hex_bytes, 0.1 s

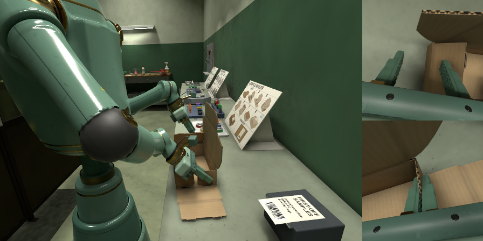R 77 387 558, 76 64 -2, -3 0 -100, 2. L 39 309 793, 50 87 -5, -1 -5 -100, 60. Base. Camera 419, -1 31 95, 100 3 0

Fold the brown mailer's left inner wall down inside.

800800800800800800FF97D48728618318D481B742800800800
